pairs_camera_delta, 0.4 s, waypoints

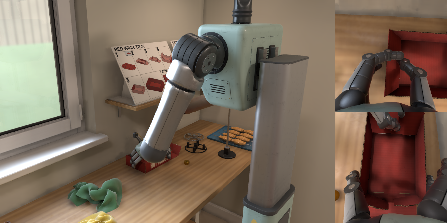R -63 220 1620, -40 90 -19, -82 -25 51, 126, tips 0 -85 140, 23 103 128, 0 103 128, -23 88 139. L -160 252 1520, -46 64 61, 65 -22 73, 26, tips 0 21 148, 23 14 125, 0 -23 148, -23 -30 147. Base. Camera 757, 0 -95 -31

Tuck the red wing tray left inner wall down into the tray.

R: position x=+0 y=+0 z=+0 rotation rx=-0.1 ry=+0.0 rz=+0.0 thumb thumb_x=-1 thumb_y=+2 thumb_z=+1 index index_x=+0 index_y=-1 index_z=+0 middle middle_x=+0 middle_y=-1 middle_z=+0 ring ring_x=+0 ring_y=-3 ring_z=+2 | L: position x=+0 y=-4 z=-1 grip=-10 thumb thumb_x=+0 thumb_y=-3 thumb_z=-5 index index_x=+0 index_y=+0 index_z=+0 middle middle_x=+0 middle_y=+4 middle_z=-1 ring ring_x=+0 ring_y=+1 ring_z=+0 | base forward=+0 left=+0 turn_left=+0.0
